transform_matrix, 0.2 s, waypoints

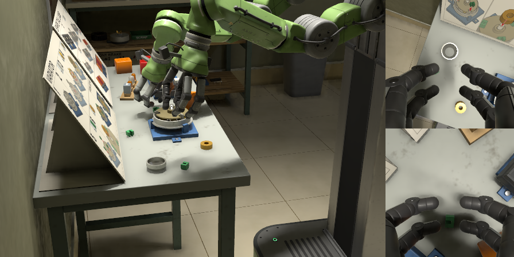R 598 -40 30, 21 -24 -95, -73 -68 1, 25, tips 18 -21 131, 18 21 131, -18 21 131, -18 -21 131. L 571 310 142, 32 11 -94, 33 -95 1, 30, tips 18 23 147, 18 -23 147, -18 -24 147, -18 23 147. Base. Camera 748 1464 605, -17 -90 -40, -98 19 -1
right matrix: 0.652 -0.729 0.208 0.598 -0.689 -0.685 -0.237 -0.040 0.315 0.011 -0.949 0.030; gripper: 0.025; thumb: 0.018 -0.021 0.131; index: 0.018 0.021 0.131; middle: -0.018 0.021 0.131; ring: -0.018 -0.021 0.131
left matrix: 0.888 0.326 0.323 0.571 0.308 -0.945 0.106 0.310 0.340 0.005 -0.940 0.142; gripper: 0.030; thumb: 0.018 0.023 0.147; index: 0.018 -0.023 0.147; middle: -0.018 -0.024 0.147; ring: -0.018 0.023 0.147
base: 0.000 0.000 0.000

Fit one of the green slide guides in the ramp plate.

right matrix: 0.876 -0.427 0.224 0.602 -0.407 -0.904 -0.131 -0.034 0.259 0.024 -0.966 0.037; gripper: 0.027; thumb: 0.018 -0.022 0.131; index: 0.018 0.022 0.131; ring: -0.018 -0.022 0.131
left matrix: 0.888 0.326 0.324 0.571 0.308 -0.945 0.107 0.309 0.341 0.005 -0.940 0.142; middle: -0.018 -0.023 0.147
base: 0.000 0.000 0.001
